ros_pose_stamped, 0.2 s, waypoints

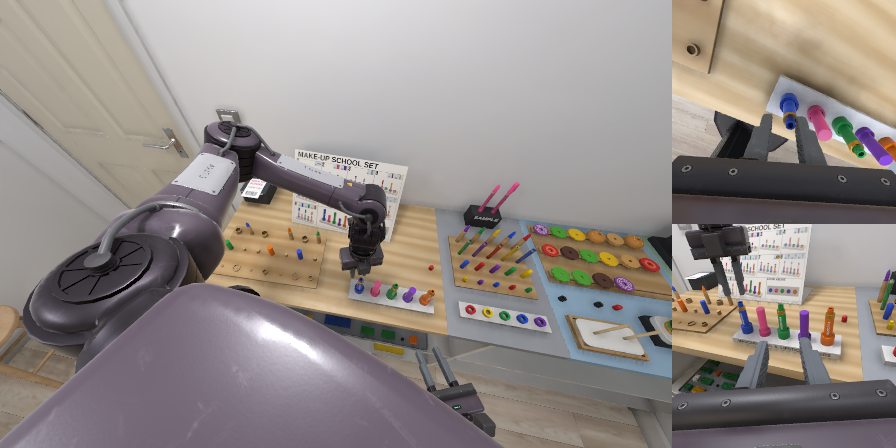R 302 -104 143, 71 67 -22, 69 -73 0, 33. L 398 148 135, -1 0 -100, 68 -73 0, 25. Base. Head 34 53. Camera 117 39 768, 50 34 -80, 55 -83 0
right_pose: {position: {x: 0.3023, y: -0.1045, z: 0.1428}, orientation: {x: -0.726, y: -0.288, z: -0.579, w: 0.232}}
right_gripper: {position: 0.0335}
left_pose: {position: {x: 0.3983, y: 0.1478, z: 0.1354}, orientation: {x: -0.931, y: -0.365, z: 0.006, w: 0.000}}
left_gripper: {position: 0.0254}
base: {forward: 0.0000, left: 0.0000, turn_left: 0.000}
head: {pan: 0.587, tilt: 0.921}

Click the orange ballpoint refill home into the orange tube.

right_pose: {position: {x: 0.3025, y: -0.1035, z: 0.1428}, orientation: {x: -0.728, y: -0.285, z: -0.578, w: 0.234}}
left_pose: {position: {x: 0.4025, y: 0.1892, z: 0.1427}, orientation: {x: -0.931, y: -0.366, z: 0.004, w: -0.004}}
left_gripper: {position: 0.0239}
base: {forward: 0.0000, left: 0.0003, turn_left: 0.000}
